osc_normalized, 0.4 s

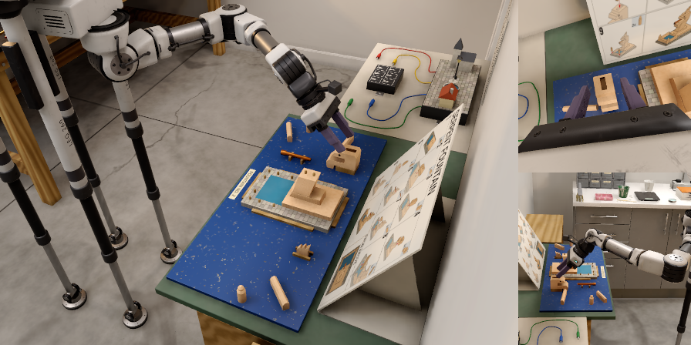R 862 -5 100, 65 -9 -75, -14 -99 0, 56. Base. Camera 990 -937 807, -27 70 -66, 95 32 -5

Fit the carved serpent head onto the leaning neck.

[0.022, 0.005, -0.030, 0.002, -0.018, -0.002, -0.01, 0.000, 0.000, 0.000]
